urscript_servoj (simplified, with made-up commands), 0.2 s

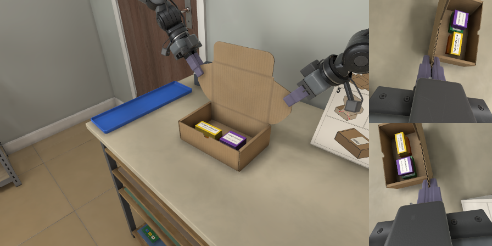R joints 21 39 -41 88 -65 -7 17, 412 -135 180, 0 65 -76, 100 -3 -3, 2. L joints 41 56 -78 93 -42 9 29, 404 189 176, 3 -64 -77, -100 -7 3, 6. Torso joints 617. Base. Camera -200 -417 560, 53 63 -57, 72 -68 -8
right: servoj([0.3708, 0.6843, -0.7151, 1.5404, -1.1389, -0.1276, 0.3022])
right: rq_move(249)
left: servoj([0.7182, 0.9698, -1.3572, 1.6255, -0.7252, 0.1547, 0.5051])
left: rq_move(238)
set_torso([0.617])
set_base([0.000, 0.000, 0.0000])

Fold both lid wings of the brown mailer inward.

right: servoj([0.2019, 0.7229, -0.6492, 1.6983, -0.9647, -0.2415, 0.4359])
right: rq_move(255)
left: servoj([0.5910, 1.0438, -1.3100, 1.7720, -0.5548, -0.0028, 0.6602])
left: rq_move(255)
set_base([0.000, 0.000, 0.0002])
